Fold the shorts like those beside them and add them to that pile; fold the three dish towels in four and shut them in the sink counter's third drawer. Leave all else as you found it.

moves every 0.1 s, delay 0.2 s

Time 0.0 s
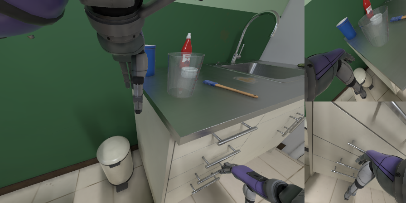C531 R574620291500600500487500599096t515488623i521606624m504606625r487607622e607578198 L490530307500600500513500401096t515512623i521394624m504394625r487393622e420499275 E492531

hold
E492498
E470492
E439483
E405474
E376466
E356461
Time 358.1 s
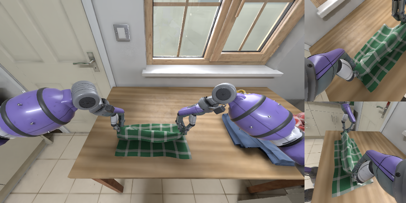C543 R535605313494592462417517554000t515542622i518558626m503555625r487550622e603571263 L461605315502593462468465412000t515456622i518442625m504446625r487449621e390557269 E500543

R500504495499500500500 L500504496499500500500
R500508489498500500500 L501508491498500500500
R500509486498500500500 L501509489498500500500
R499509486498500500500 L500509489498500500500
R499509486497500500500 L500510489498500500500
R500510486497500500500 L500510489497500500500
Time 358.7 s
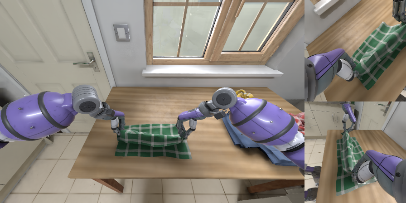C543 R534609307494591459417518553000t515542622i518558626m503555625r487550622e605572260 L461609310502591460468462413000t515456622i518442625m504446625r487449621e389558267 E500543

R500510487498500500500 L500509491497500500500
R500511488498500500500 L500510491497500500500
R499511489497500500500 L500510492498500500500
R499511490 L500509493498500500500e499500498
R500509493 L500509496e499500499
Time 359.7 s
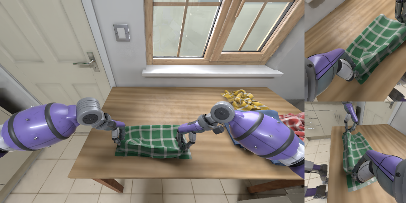C543 R534617299494588454417522552000t515542622i518557626m503555625r487550622e606574254 L461618305502589455468457415000t515456622i518442625m504446625r487449621e389560265 E500543

R500506499504500500500 L500507501502500500500
R500506499506500500500 L500506501504500500500
R500505500508500500500 L500506500505500500500
R500505499508500500500 L500506500505500500500
R500506499508500500500 L500506501505500500500
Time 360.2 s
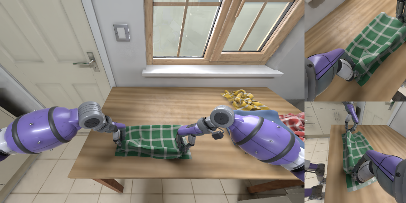C543 R534621299494592462417517554000t515542622i518558626m503555625r487550622e608575252 L461622305501591460468462413000t515456622i518442625m504446625r487449621e389562264 E500543

R501505499507500500500 L500506501505500500500
R500503500505500500500
R500501500
L500500501
hold
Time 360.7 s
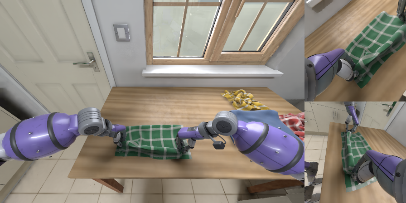C543 R534623299494595471417512555000t515542622i518558626m503555625r487550622e609574248 L461624306502593464468467411000t515456622i518442625m504446625r487449621e388563262 E500543

hold
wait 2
R500488505499500500500 L500489503501500500500
R500477510498500500500 L500478507502500500500
R501472512497500500500 L500474509502500500500
R501473513 L500475510502500500500
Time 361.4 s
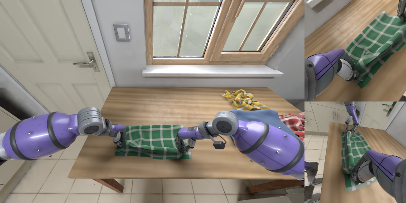C543 R534620300494595470418512555000t515542622i518558626m503555625r487550622e609573251 L461621307502594466468468411000t515456622i518442625m504446625r487449621e388561263 E500543

R500477519500500500500 L500479515503500500500
R500481525503500500500 L500483521504500500500
R500484527504499500500 L500486524504500500500
R500485527505500500500 L500486525505500500500e504494510
R499484528505500500500 L500486525505500500500
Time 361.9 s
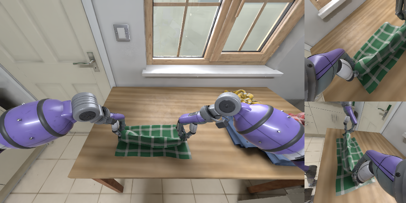C543 R534607310494595470417512555000t515542622i518558626m503555625r487550622e606572259 L461610315502596471468473409000t515456622i518442625m504446625r487449621e389559267 E500543

R500485528505500499500 L500487524505500500500
R500488528506500500500 L500490525506500500500
R500491529506500500500 L499494525507500500500
R500491529506500500500 L500495525507500500500
R500491530507500500500 L500495526506500500500
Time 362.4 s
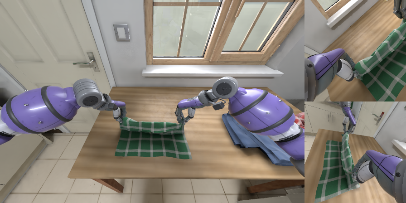C543 R534599327494598480417506556000t515542622i518558626m503555625r487550622e601571268 L461603330502598481468483407000t515456622i518442625m504446625r487449621e392557271 E500543

R500491530507500500500 L500495527506500500500
R500493528507500500500 L500496525507500500500
R500498524506501500500e493495510 L500500521506500500500
R500504520504501500500 L500504517504500500500
R500506518503500500500 L500507516503500500500
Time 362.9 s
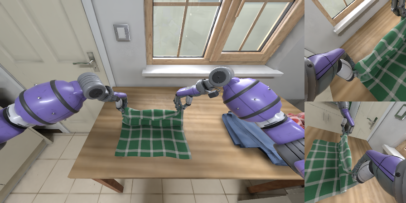C543 R534596343494599491417500556000t515542622i518558626m503555625r487550622e595569275 L461601344502600492468493406000t515456622i518442625m504446625r487449621e396558275 E500543

R500507517503500500500 L500508515504500500500
R500507518504500499500 L500507515504500500500
R500506515 L500506513
R500501501499500500500 L500501501499500500500
R500495486496500500500 L500495487496500500500e494493498
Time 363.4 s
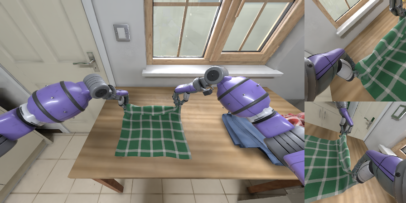C543 R534599351495600496417498556000t515542622i518558626m503555625r487550622e591569279 L461605351501600497468498405000t515456622i518442625m504446625r487449621e399560277 E500543

R500491478494500500500 L500490479494499500500
R500491477493500500500 L500491478493500500500
R500494478493500500500 L500494480493500500500
R500498478492500500500 L500498480492500500500
R500500477492500500500 L500500480492500500500
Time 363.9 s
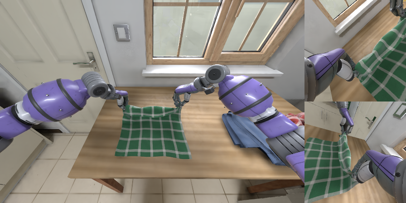C543 R534596342495599486417503556000t515542622i518558626m503555625r487550622e594568276 L461602342501599487468488406000t515456622i518442625m504446625r487449621e396557276 E500543

R500501478493500500500 L500500480493500500500
R500505481494500500500 L500504483494500500500
R500510484494500500500 L500508486494500499500
R500513484495500500500 L500510488494500500500
R500513484495500500500 L500510488495500500500
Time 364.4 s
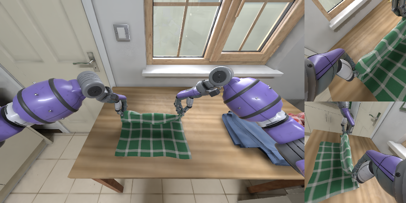C543 R534597332495597476417509556000t515542622i518558626m503555625r487550622e597569273 L461603333502597476468478408000t515456622i518442625m504446625r487449621e394557274 E500543

R500513484495500501500 L501510487495500500500
R500513485495500501500 L500510487495500500500
R500513485495500500500 L500509488495500500500
R500512485496500500500 L500509489496500500500
R500512485496500500500 L500509489496500500500
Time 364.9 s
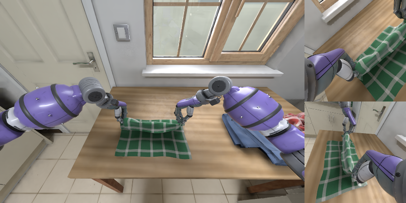C543 R534605322494594466417514554000t515542622i518558626m503555625r487550622e599572268 L461608325502594467468469410000t515456622i518442625m504446625r487449621e394558273 E500543

R500511485496500500500 L500509489496500500500
R500511485496500500500 L500508489496500500500
R500511485496500500500 L500508489496500500500
R500510484496500500500 L500508489497500500500
R500507483497500500500 L500506489497500500500
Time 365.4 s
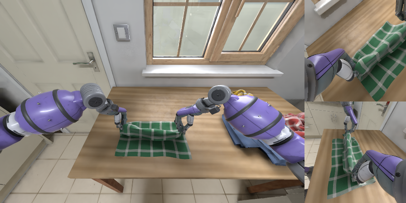C543 R534610315494592460417518554000t515542622i518558626m503555625r487550622e602574263 L461612320502592461469463413000t515456622i518442625m504446625r487449621e393560271 E500543

R500506483498500500500 L500505489
R500506483498500500500 L500504490498500500500
R500506483497500500500 L500505489497500500500
R500505485497500500500 L500505490e498498498
R500504490 L500503494
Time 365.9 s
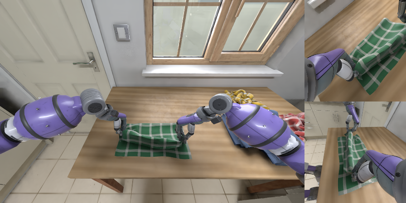C543 R534614305494590456417520553000t515542622i518557626m503555625r487550622e604575258 L461615314502590457469459414000t515456622i518442625m504446625r487449621e392561269 E500543

L500500498499500500500
L500500500
hold
hold
hold
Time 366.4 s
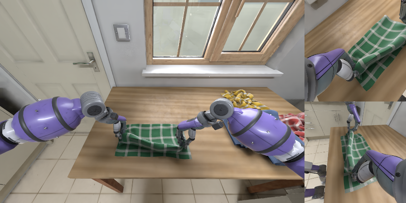C543 R534615302494589454417521552000t515542622i518557626m503555625r487550622e605575257 L461616312502589454469457415000t515456622i518442625m504446625r487449621e391560269 E500543

hold
R500491508503500500500 L500493505503500500500
R500482516505500500500 L500486510506500500500
R500478519506500500500 L500482513507500500500
R500479519506500500500e499491512 L500483512506500500500
R500478519507500500500 L500483512506500500500
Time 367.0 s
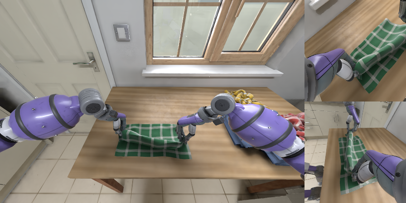C543 R534609307494591459417518553000t515542622i518558626m503555625r487550622e605573260 L461612315502592460469463413000t515456622i518442625m504446625r487449621e391559269 E500543

R500478520507500500500 L500483513506500500500
R499482522507500500500 L500485516507500500500
R499485526507500500500 L500488519508500500500
R500487528508500500500 L500489521508500500500
R500487528508500500500 L500488522508500500500
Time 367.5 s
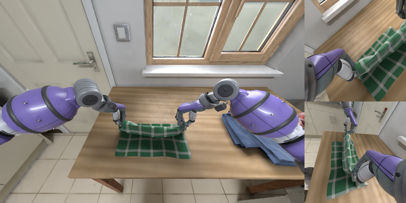C543 R534599319494596471417512555000t515542622i518558626m503555625r487550622e602570266 L461604324502596472469474409000t515456622i518442625m504446625r487449621e391557271 E500543

R500487527508500500500 L501488522508500500500
R500489527508500500500 L500491521508500500500
R500497527507500500500 L500498522507500500500
R500505528506500500500 L500505525506500500500
R500509529505500500500 L500510526505500500500e508503507
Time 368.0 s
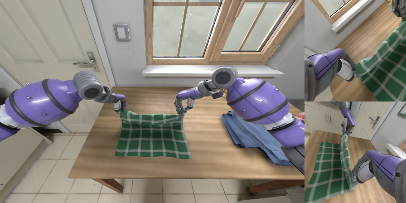C543 R534594334494599484417504556000t515542622i518558626m503555625r487550622e598568273 L461599336502599485468487406000t515456622i518442625m504446625r487449621e394556274 E500543

R500510529505500500500 L500510526505500500500e508502507
R500509528505500500500 L500509525505500500500
R500510524505500499500 L500510522504500500500
R500512511501501499500 L499512511501500500500
R500514496497501500500 L500512498497500500500
